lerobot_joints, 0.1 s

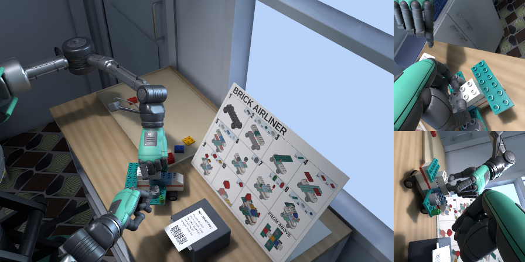R joints 58 66 -46 119 103 -35 -68, 532 -112 963, 64 31 -71, -8 94 34, 0, tips 21 44 80, 17 48 124, 6 44 75, -10 40 66, -22 39 60. L joints 102 37 -87 87 116 -68 -48, 529 39 928, 1 2 -100, 7 100 2, 8, tips 18 -31 107, 18 -62 108, 7 -45 63, -10 -43 56, -22 -41 51. Torso joints 187. Base. Camera 622 -628 1717, 4 72 -69, 100 -6 0
{"right_j1.pos": 57.9, "right_j2.pos": 66.4, "right_j3.pos": -45.7, "right_j4.pos": 119.1, "right_j5.pos": 102.6, "right_j6.pos": -35.2, "right_j7.pos": -68.3, "right_grip.pos": 0, "right_thumb_x.pos": 21.3, "right_thumb_y.pos": 43.9, "right_thumb_z.pos": 80.3, "right_index_x.pos": 17.2, "right_index_y.pos": 47.6, "right_index_z.pos": 124.4, "right_middle_x.pos": 6.1, "right_middle_y.pos": 43.6, "right_middle_z.pos": 74.6, "right_ring_x.pos": -9.8, "right_ring_y.pos": 40.0, "right_ring_z.pos": 66.4, "right_little_x.pos": -21.9, "right_little_y.pos": 38.6, "right_little_z.pos": 59.6, "left_j1.pos": 102.2, "left_j2.pos": 36.9, "left_j3.pos": -87.1, "left_j4.pos": 87.3, "left_j5.pos": 116.1, "left_j6.pos": -67.5, "left_j7.pos": -48.4, "left_grip.pos": 8, "left_thumb_x.pos": 18.3, "left_thumb_y.pos": -30.8, "left_thumb_z.pos": 106.7, "left_index_x.pos": 18.0, "left_index_y.pos": -62.2, "left_index_z.pos": 108.0, "left_middle_x.pos": 6.7, "left_middle_y.pos": -44.7, "left_middle_z.pos": 63.2, "left_ring_x.pos": -9.9, "left_ring_y.pos": -43.3, "left_ring_z.pos": 55.9, "left_little_x.pos": -21.8, "left_little_y.pos": -41.5, "left_little_z.pos": 50.8, "t1.pos": 187.4, "forward.pos": 0.0, "left.pos": 0.0, "turn_left.pos": 0.0}

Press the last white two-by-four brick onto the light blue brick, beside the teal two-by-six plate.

{"right_j1.pos": 57.9, "right_j2.pos": 66.4, "right_j3.pos": -45.7, "right_j4.pos": 119.1, "right_j5.pos": 102.6, "right_j6.pos": -35.2, "right_j7.pos": -68.3, "right_grip.pos": 0, "right_thumb_x.pos": 21.0, "right_thumb_y.pos": 44.5, "right_thumb_z.pos": 79.8, "right_index_x.pos": 16.8, "right_index_y.pos": 47.7, "right_index_z.pos": 124.4, "right_middle_x.pos": 6.0, "right_middle_y.pos": 43.6, "right_middle_z.pos": 74.6, "right_ring_x.pos": -9.8, "right_ring_y.pos": 40.0, "right_ring_z.pos": 66.3, "right_little_x.pos": -21.9, "right_little_y.pos": 38.6, "right_little_z.pos": 59.6, "left_j1.pos": 100.8, "left_j2.pos": 36.4, "left_j3.pos": -85.8, "left_j4.pos": 85.5, "left_j5.pos": 118.2, "left_j6.pos": -68.8, "left_j7.pos": -52.4, "left_grip.pos": 0, "left_thumb_x.pos": 18.3, "left_thumb_y.pos": -35.8, "left_thumb_z.pos": 104.6, "left_index_x.pos": 18.8, "left_index_y.pos": -58.2, "left_index_z.pos": 106.0, "left_middle_x.pos": 6.7, "left_middle_y.pos": -44.8, "left_middle_z.pos": 63.4, "left_ring_x.pos": -10.1, "left_ring_y.pos": -43.1, "left_ring_z.pos": 55.7, "left_little_x.pos": -21.3, "left_little_y.pos": -41.0, "left_little_z.pos": 51.2, "t1.pos": 187.4, "forward.pos": 0.0, "left.pos": 0.0, "turn_left.pos": 0.0}
